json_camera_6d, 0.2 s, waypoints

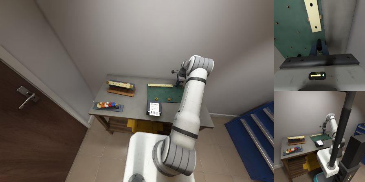R 423 -74 957, 0 63 77, 15 -76 63, 15. Base. Head 8 51. Camera 746, 0 -63 -77
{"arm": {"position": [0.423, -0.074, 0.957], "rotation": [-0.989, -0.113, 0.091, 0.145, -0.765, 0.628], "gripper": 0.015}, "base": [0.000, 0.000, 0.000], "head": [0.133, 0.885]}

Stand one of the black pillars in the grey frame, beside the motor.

{"arm": {"position": [0.416, -0.086, 0.936], "rotation": [-0.989, -0.113, 0.091, 0.145, -0.766, 0.626], "gripper": 0.000}, "base": [0.000, 0.000, 0.000], "head": [0.131, 0.885]}
